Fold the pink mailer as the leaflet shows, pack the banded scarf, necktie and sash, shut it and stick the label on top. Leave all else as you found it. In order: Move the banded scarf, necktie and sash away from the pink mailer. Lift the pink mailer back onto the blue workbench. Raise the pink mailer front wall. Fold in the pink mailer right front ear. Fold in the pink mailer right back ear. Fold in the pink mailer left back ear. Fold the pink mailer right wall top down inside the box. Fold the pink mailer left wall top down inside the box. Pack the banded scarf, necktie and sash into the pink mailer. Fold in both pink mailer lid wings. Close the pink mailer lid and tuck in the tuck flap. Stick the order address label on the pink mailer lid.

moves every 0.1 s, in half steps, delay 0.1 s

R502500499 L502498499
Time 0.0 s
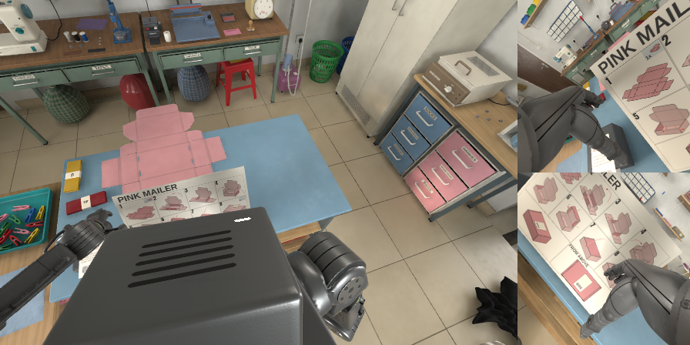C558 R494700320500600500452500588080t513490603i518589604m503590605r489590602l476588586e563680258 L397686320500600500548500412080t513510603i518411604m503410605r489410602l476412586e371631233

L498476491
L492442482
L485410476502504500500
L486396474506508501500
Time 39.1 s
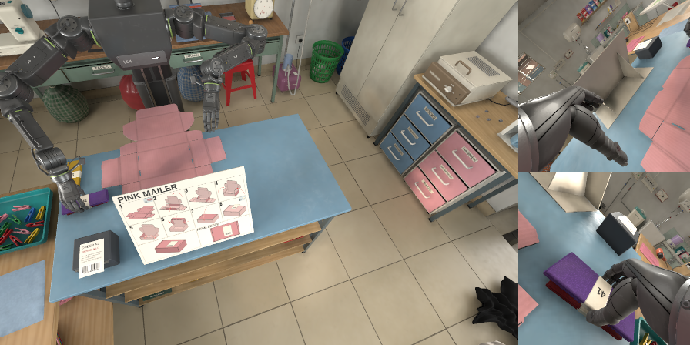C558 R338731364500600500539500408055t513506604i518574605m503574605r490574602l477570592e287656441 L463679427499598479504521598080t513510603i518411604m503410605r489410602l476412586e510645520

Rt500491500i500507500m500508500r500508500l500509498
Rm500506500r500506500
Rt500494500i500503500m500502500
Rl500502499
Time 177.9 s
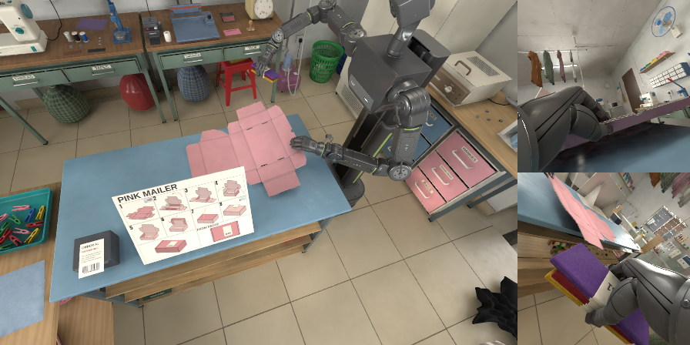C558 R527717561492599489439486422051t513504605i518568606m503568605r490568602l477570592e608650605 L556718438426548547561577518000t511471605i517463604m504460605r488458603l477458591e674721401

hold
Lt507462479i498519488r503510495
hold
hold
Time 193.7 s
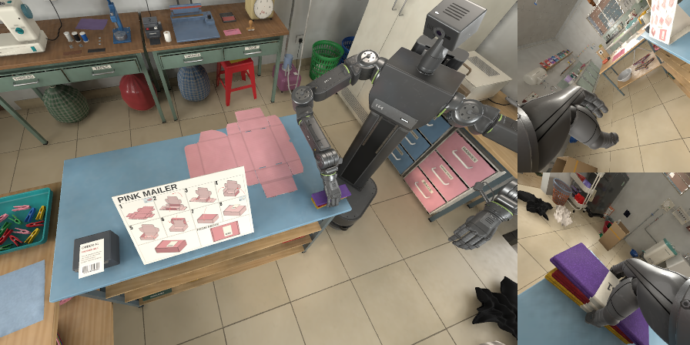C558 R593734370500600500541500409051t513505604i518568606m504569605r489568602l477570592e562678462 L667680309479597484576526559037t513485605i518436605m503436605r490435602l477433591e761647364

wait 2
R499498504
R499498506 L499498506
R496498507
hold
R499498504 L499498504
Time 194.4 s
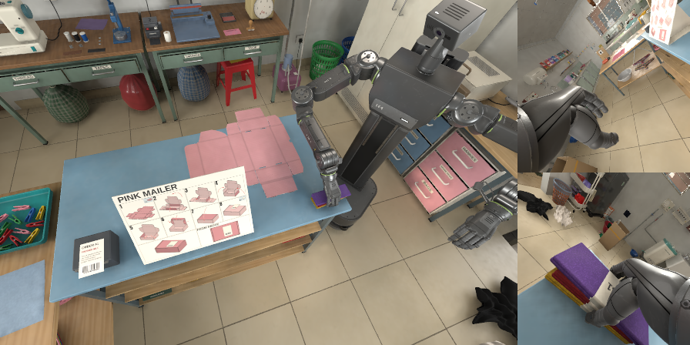C558 R593734371500600500541500409051t513505604i518568606m504569605r489568602l477570592e562678462 L667680310479597484576526559037t513485605i518436605m503436605r490435602l477433591e761647364

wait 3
R500500502t500511500i500494500m500498500r501498500
Rt500502500i500499500m500499500r500499500
Rt500499500i500501500m500501500r500501500l500501500
Rt500499500i500501500m500502500r500502500l500502500
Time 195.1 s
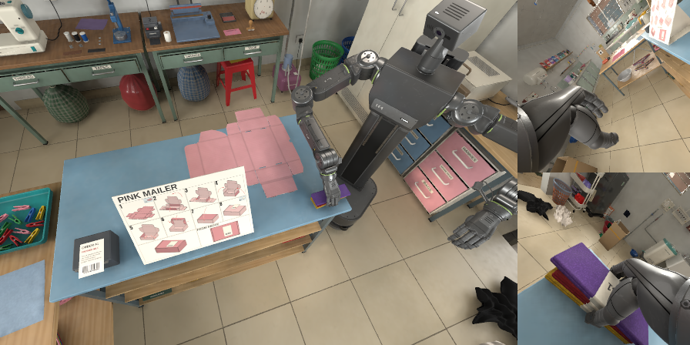C558 R593734371500600500541500409052t513504604i518569606m504569605r490568602l477570592e562678462 L667680310479597484576526559037t513485605i518436605m503436605r490435602l477433591e761647364

Rt500499500i500502500m500503500r500503500l500503500
R499492504t500498500i500503500m500503500r500503500l501501500
R499456504t500493500i500510500m500509500r500510500l500508498
R499412504i500511500m500509500r500510500l500509497
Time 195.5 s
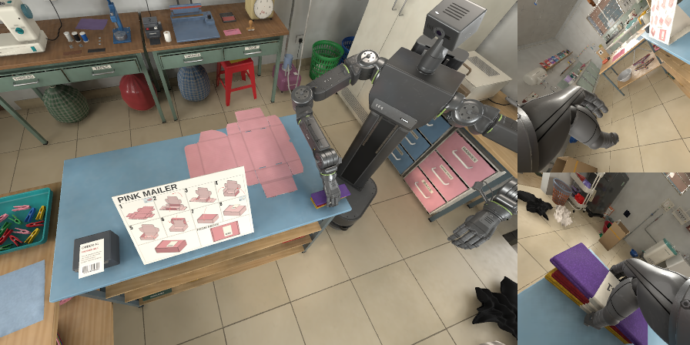C558 R593734371500600500541500409058t513501604i518572606m504572605r489572602l477573592e562678462 L667680310479597484576526559037t513485605i518436605m503436605r490435602l477433591e761647364

R490380506t499498500i500507500e478438507
R478372513498500500500
R451386529496502499500r500501500
R426406541494504499500
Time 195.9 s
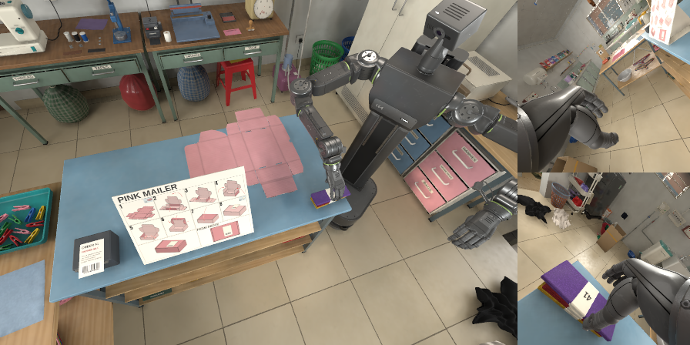C558 R589712373500600499541499409070t513497604i518581606m504580605r489581602l477580590e558667465 L667680310479597484576526559037t513485605i518436605m503436605r490435602l477433591e761647364

R404422552495504497500
R402434554495504497500
R428454540495502497500
hold
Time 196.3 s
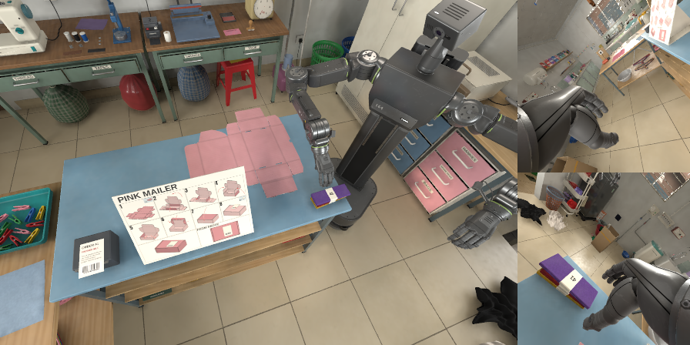C558 R574700381502600495539495408070t512498604i518581606m504580605r489581602l477580590e554663477 L666679310479597484576526559037t513485605i518436605m503436605r490435602l477433591e761647364

hold
hold
R500500502
hold
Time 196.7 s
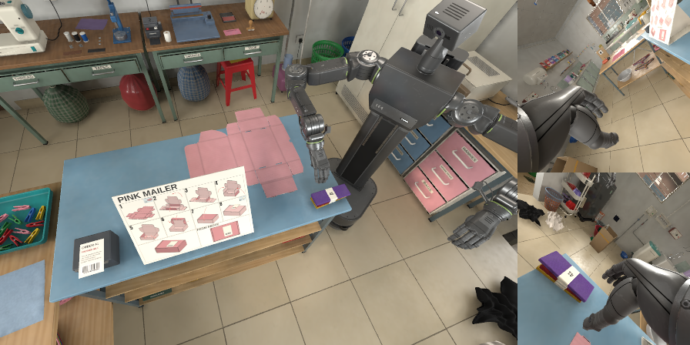C558 R573700381502600495539494408070t512498604i518581606m504580605r489581602l477580590e554663478 L667680310479597484576526559037t513485605i518436605m503436605r490435602l477433591e761647364

B501498493
B502493480
B504488464
B506483451
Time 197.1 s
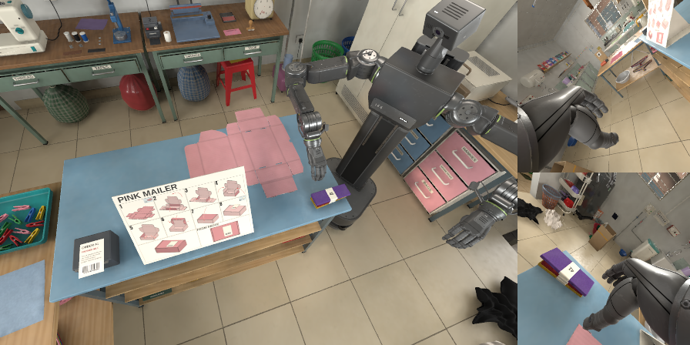C558 R569699386501600495535495407070t512498604i518581606m504580605r489581602l477580590e553663482 L660680311478596485578526556037t513485605i518436605m503436605r490435602l477433591e757647362

B507479440
B507476432
B508475426
B508474423
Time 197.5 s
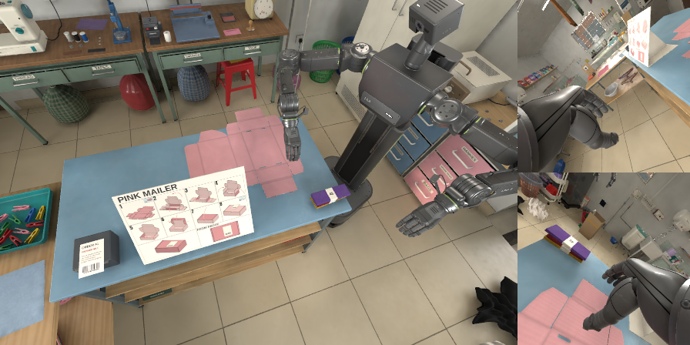C558 R544700416501600494515494401070t512498604i518581606m504580605r489581602l477580590e549663514 L618680324476597490588526539037t513485605i518436605m503436605r490435602l477433591e723647353

B508473424
B507475428
B507477434
B506481444
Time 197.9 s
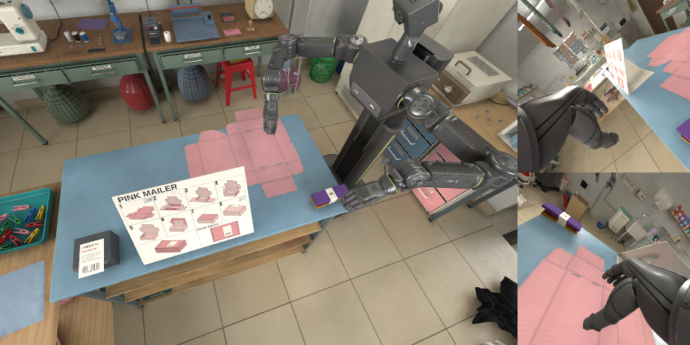C558 R528700447500600494497494400070t512498604i518581606m504580605r489581602l477580590e551663539 L583680342475597494594526522037t513485605i518436605m503436605r490435602l477433591e696647351

B505485456
L504500499 B503490470
B502495484
hold
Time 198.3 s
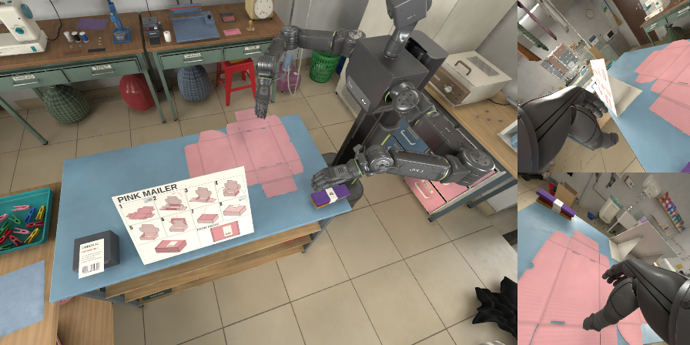C558 R522700467499600494485494401070t512498604i518581606m504580605r489581602l477580590e556663558 L564679357474597497596526510037t513485605i518436605m503436605r490435602l477433591e674647353

hold
hold
hold
hold
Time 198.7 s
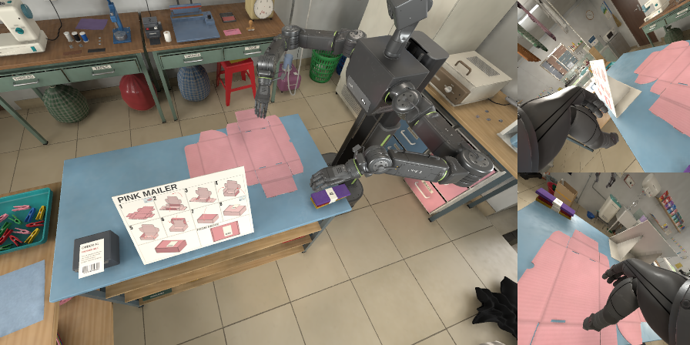C558 R522700467499600495485494401070t512498604i518581606m504580605r489581602l477580590e556663559 L564680357474597498596526510037t513485605i518436605m503436605r490435602l477433591e673647353

hold
Lt500504500i499495501m500505497r500502499
Lt500512501i498486501m501518487r500514493l501509499
Lt500520500i496481500m502526471r501527478l504526490
